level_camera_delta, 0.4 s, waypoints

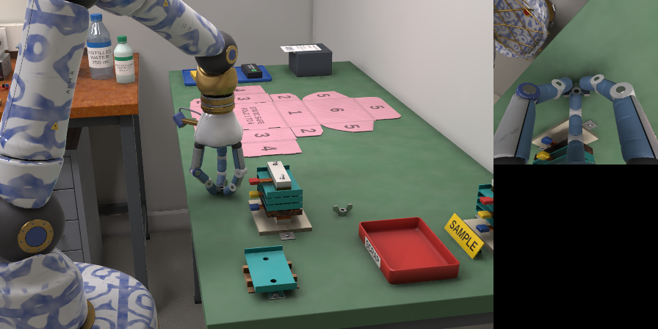R -58 497 1090, 0 100 0, 90 0 44, 14, tips 0 -14 145, 13 7 145, -14 8 147. Base. Camera 1362, -1 38 92, 100 2 0

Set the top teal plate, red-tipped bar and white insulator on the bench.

R501443500500500500543t500476501i520513501m480511500 B500500500
